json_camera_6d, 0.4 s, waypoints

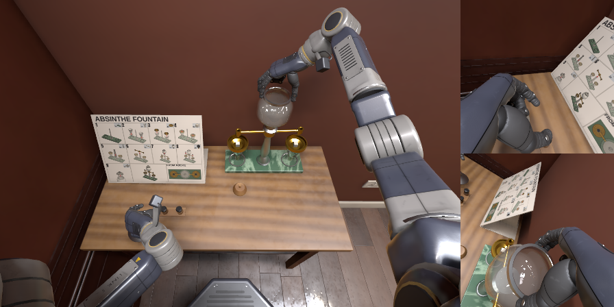R 151 -187 686, 0 59 81, -97 -20 15, 85, tips 16 -4 124, 24 95 125, 6 96 126, -10 41 66, -21 39 60. L -262 172 690, 1 -16 99, 100 0 -1, 26, tips 15 -18 124, 15 -75 126, 6 -44 74, -10 -40 66, -22 -39 60. Base. Head 0 54. Camera 834, 0 -59 -81
{"right": {"position": [0.151, -0.187, 0.686], "rotation": [-0.253, 0.783, -0.568, -0.967, -0.202, 0.153], "gripper": 0.085, "thumb": [0.016, -0.004, 0.124], "index": [0.024, 0.095, 0.125], "middle": [0.006, 0.096, 0.126], "ring": [-0.010, 0.041, 0.066], "little": [-0.021, 0.039, 0.060]}, "left": {"position": [-0.262, 0.172, 0.690], "rotation": [0.000, -0.988, -0.155, 1.000, 0.001, -0.005], "gripper": 0.026, "thumb": [0.015, -0.018, 0.124], "index": [0.015, -0.075, 0.126], "middle": [0.006, -0.044, 0.074], "ring": [-0.010, -0.040, 0.066], "little": [-0.022, -0.039, 0.060]}, "base": [0.000, 0.000, 0.000], "head": [0.002, 0.941]}

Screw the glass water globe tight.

{"right": {"position": [0.151, -0.186, 0.684], "rotation": [-0.771, 0.516, -0.372, -0.637, -0.625, 0.452], "gripper": 0.069, "thumb": [0.015, 0.012, 0.126], "index": [0.023, 0.092, 0.127], "middle": [0.006, 0.094, 0.126], "ring": [-0.010, 0.041, 0.063], "little": [-0.020, 0.039, 0.057]}, "left": {"position": [-0.261, 0.172, 0.689], "rotation": [0.000, -0.988, -0.156, 1.000, 0.001, -0.006], "gripper": 0.026, "thumb": [0.015, -0.018, 0.124], "index": [0.015, -0.075, 0.126], "middle": [0.007, -0.044, 0.074], "ring": [-0.010, -0.040, 0.066], "little": [-0.021, -0.039, 0.060]}, "base": [0.000, 0.000, 0.000], "head": [0.005, 0.941]}
